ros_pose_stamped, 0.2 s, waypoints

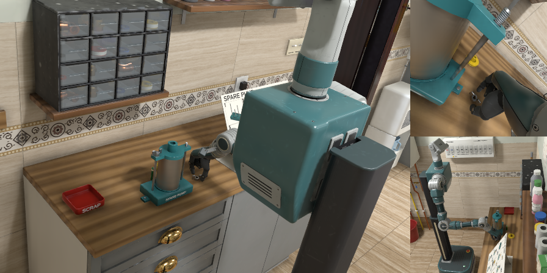R 540 -256 873, 1 -2 -100, 100 1 1, 21, tips 15 22 124, 15 71 126, 7 44 72, -10 41 64, -22 40 58. Base. Camera -349 691 1721, 60 -65 -47, -66 -73 15
pose: {position: {x: 0.5400, y: -0.2555, z: 0.8734}, orientation: {x: 0.705, y: 0.709, z: -0.003, w: 0.011}}
gripper: {position: 0.0206}
thumb: {thumb_x: 0.0152, thumb_y: 0.0218, thumb_z: 0.1245}
index: {index_x: 0.0150, index_y: 0.0713, index_z: 0.1256}
middle: {middle_x: 0.0065, middle_y: 0.0435, middle_z: 0.0719}
ring: {ring_x: -0.0102, ring_y: 0.0412, ring_z: 0.0645}
little: {little_x: -0.0218, little_y: 0.0395, little_z: 0.0584}
base: {forward: 0.0000, left: 0.0000, turn_left: 0.000}

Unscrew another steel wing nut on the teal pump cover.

pose: {position: {x: 0.5399, y: -0.2557, z: 0.9136}, orientation: {x: 0.705, y: 0.709, z: -0.002, w: 0.011}}
gripper: {position: 0.0198}
thumb: {thumb_x: 0.0150, thumb_y: 0.0219, thumb_z: 0.1245}
index: {index_x: 0.0146, index_y: 0.0705, index_z: 0.1256}
middle: {middle_x: 0.0065, middle_y: 0.0435, middle_z: 0.0734}
ring: {ring_x: -0.0102, ring_y: 0.0402, ring_z: 0.0655}
little: {little_x: -0.0210, little_y: 0.0395, little_z: 0.0592}
base: {forward: 0.0002, left: -0.0001, turn_left: 0.000}
